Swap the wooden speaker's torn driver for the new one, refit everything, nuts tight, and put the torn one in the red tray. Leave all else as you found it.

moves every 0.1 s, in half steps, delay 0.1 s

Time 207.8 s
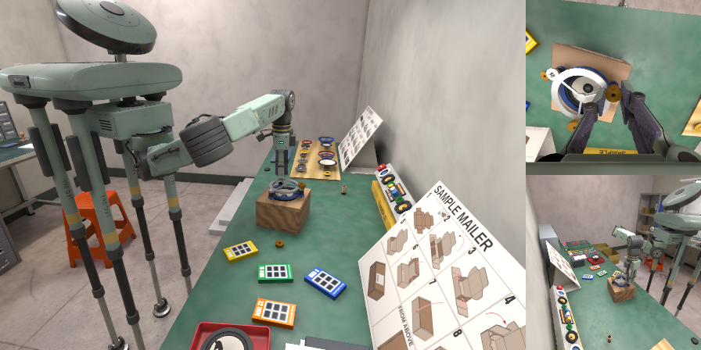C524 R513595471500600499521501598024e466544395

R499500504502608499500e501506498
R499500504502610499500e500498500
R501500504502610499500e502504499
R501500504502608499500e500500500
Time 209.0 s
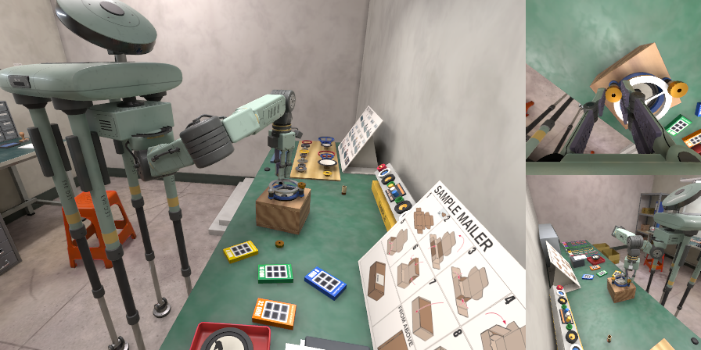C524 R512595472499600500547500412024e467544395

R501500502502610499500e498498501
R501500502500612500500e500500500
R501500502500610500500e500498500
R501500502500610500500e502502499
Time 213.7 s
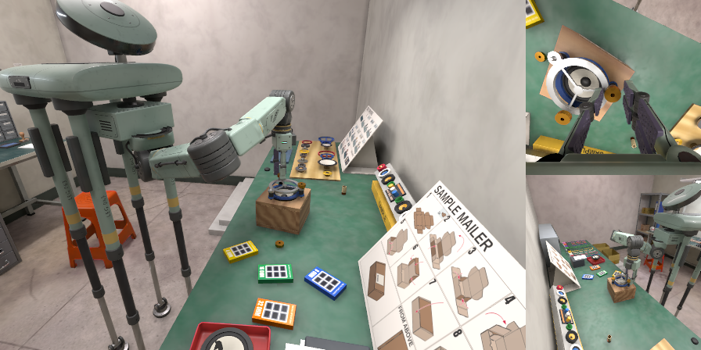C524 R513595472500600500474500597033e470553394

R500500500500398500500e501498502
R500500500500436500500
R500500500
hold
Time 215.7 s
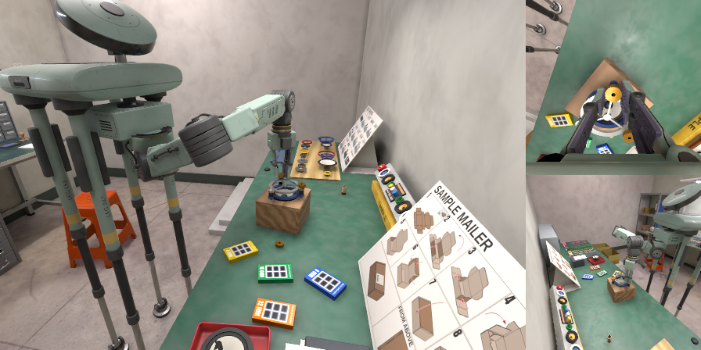C524 R513595471500600499597500523024e466544395

R502500506502610499500e500498500
R502500506502608499500e502502501
R502500506501610498500e499496502
R502500506501610498500e502504499
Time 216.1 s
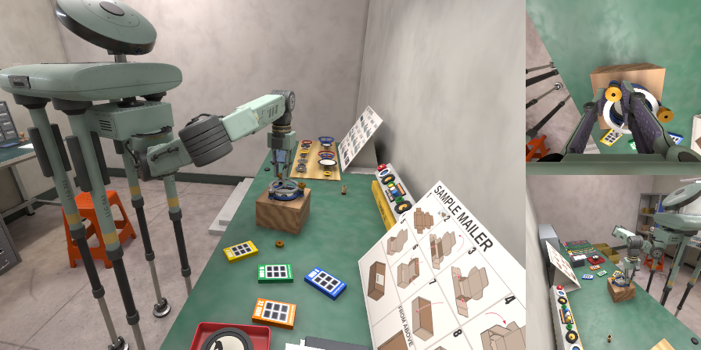C524 R512595471500600500584500446024e466544395

R503500503502610499500e499494502
R503500503502610499500e502504501
R503500503499612498500e504506501
R503500503499612498500e506510500
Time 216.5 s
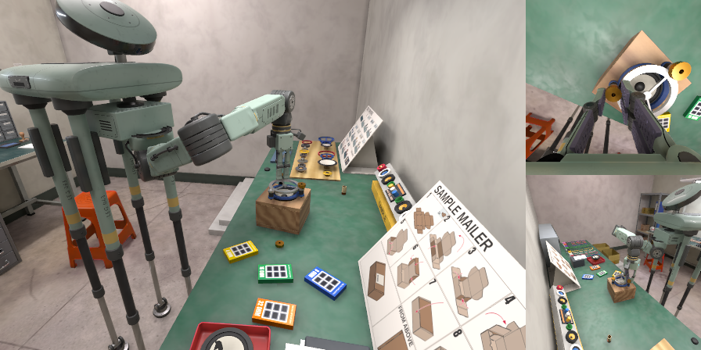C524 R512595471499600500519500402024e466543395

R503500503499610498500e501498502
R502500501500612500500e502502501
R502500501500612500500e500498500
R502500501500610500500e500500500
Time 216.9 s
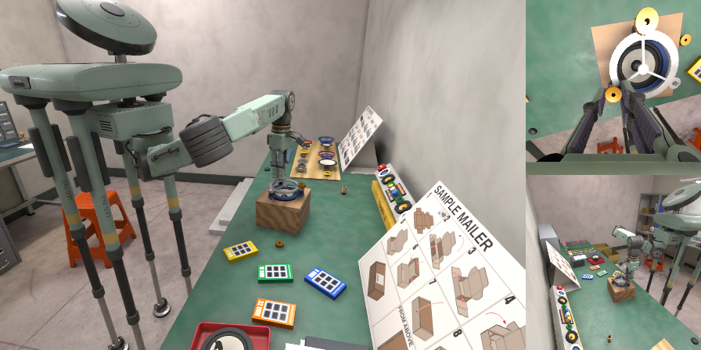C524 R512595472500600500441500419024e466544395

R502500501499608498500e494486502
R502500499499610498500e494488502
R500500500500604500500e496492501
R500500500500564500500
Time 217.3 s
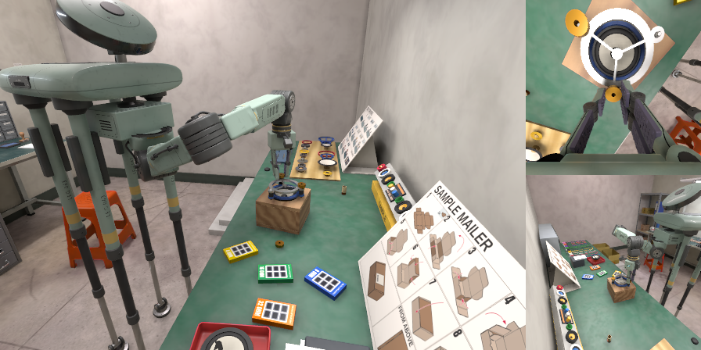C524 R513595472500600500401500488024e466542395

R500500500500522500500
hold
hold
R500500500500486500510
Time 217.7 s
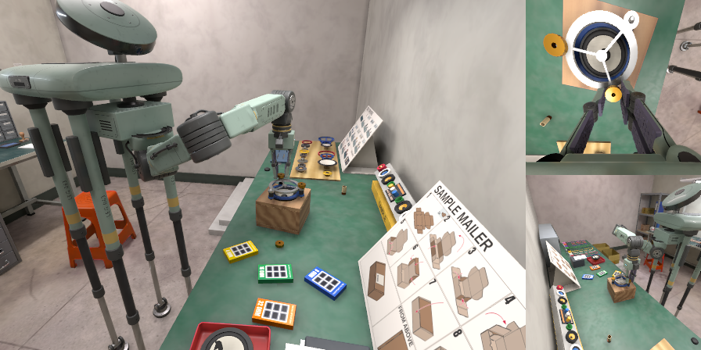C524 R513595472500600500401500517024e465541395

R500500500500468500509
R500500500500436500500e515532496
R500500500500408500500
R500500500500392500500
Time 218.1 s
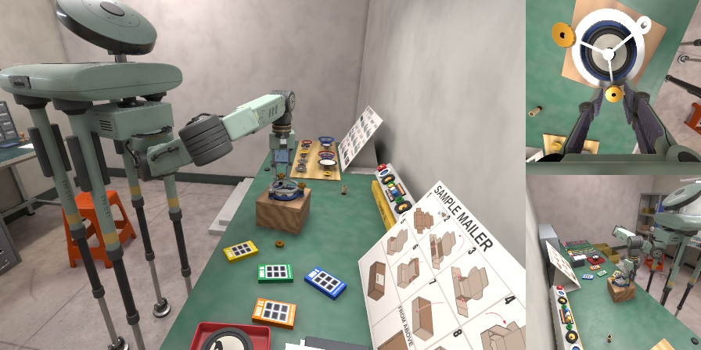C524 R513595472500600500400500492033e467545395

R500500500500388500500
R500500500500388500500e510524499
R500502500500390500500e504512499
R500500500500390500500e501498502
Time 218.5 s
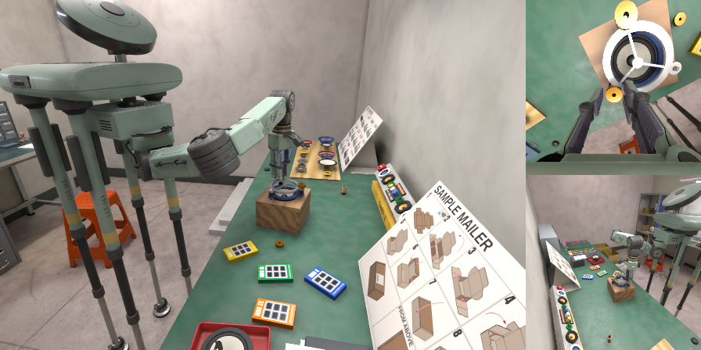C524 R513595472500600500437500422033e470552394

R500500500500390500500e501498502
R500500500500390500500e502504499
R500500500500390500500e500500500
R500500500500388500500e500500500
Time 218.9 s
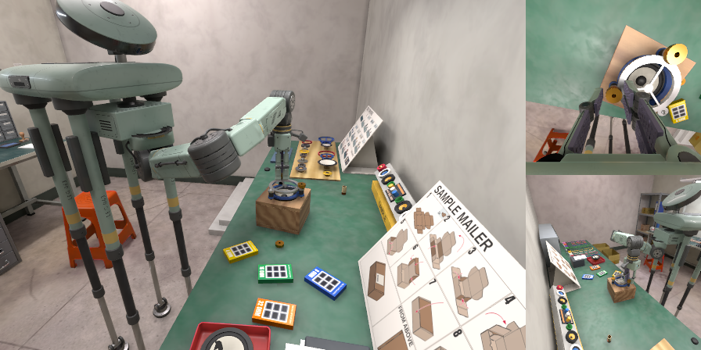C524 R513595472500600500512500401033e470553394

R500500500500390500500e498496501
R500500500500390500500
R500500500500390500500e498498499
R500500500500390500500e500500500
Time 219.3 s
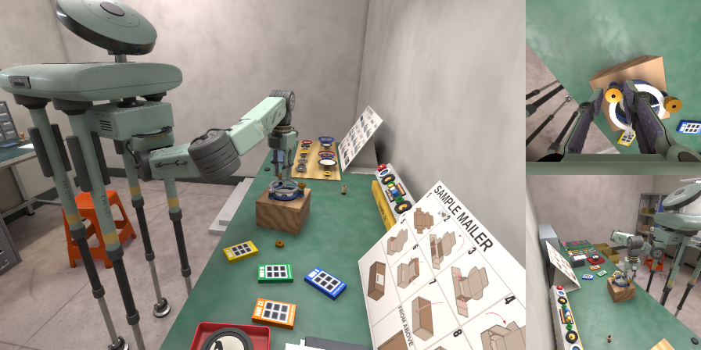C524 R513595472500600500581500442033e470553394

R500498500500392500500e496490499
R500500500500390500500
R500500500500390500500e500500500
R500500500500390500500e500500500
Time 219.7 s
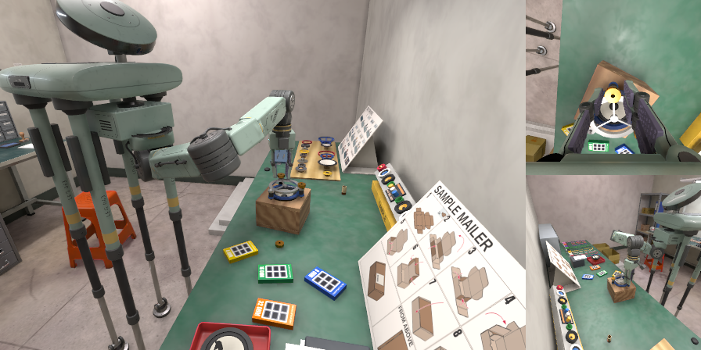C524 R513595472500600500598500519033e470553394

R500500500500390500500e496492499
R500500500500388500500e498496501
R500500500500388500500e502506499
R500500500500392500500e502502501
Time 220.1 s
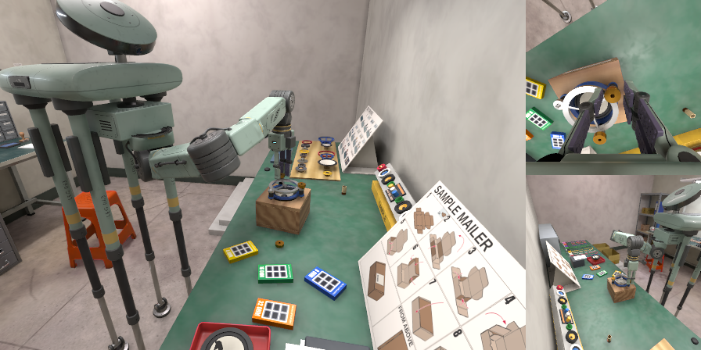C524 R513595472500600500553500585033e470552394

R500500500500392500500e500500500
R500500500500390500500e498494501
R500500500500390500500
R500500500500392500500
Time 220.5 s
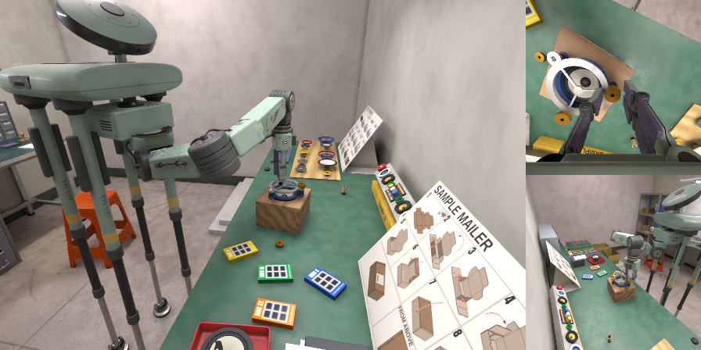C524 R513595472500600500475500597033e470552394

R500500500500400500500e513530502
R500500500500436500500
hold
hold
